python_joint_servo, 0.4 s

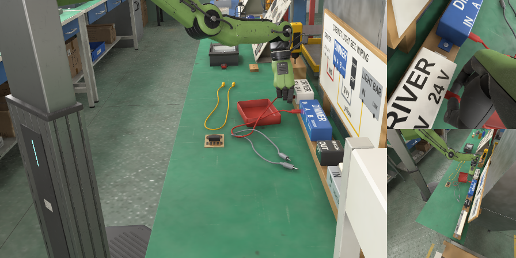R joints 36 20 42 -88 132, 538 -415 32, 33 12 -94, -75 -57 -34, 0, tips 16 36 105, 18 56 108, 7 45 63, -10 43 56. Torso joints 838. Base. Camera -602 -1134 553, 63 65 -42, 70 -71 -6
arm.servo_j([0.630, 0.356, 0.737, -1.529, 2.310])
arm.gripper.move(0.000)
arm.move_thumb(0.016, 0.036, 0.105)
arm.move_index(0.018, 0.056, 0.108)
arm.move_middle(0.007, 0.045, 0.063)
arm.move_ring(-0.010, 0.043, 0.056)
torso.move(0.838)
base.move(0.000, 0.000, 0.000)

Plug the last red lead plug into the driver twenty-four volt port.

arm.servo_j([0.600, 0.357, 0.803, -1.559, 2.312])
arm.move_thumb(0.020, 0.053, 0.095)
arm.move_index(0.023, 0.038, 0.095)
arm.move_ring(-0.010, 0.042, 0.056)
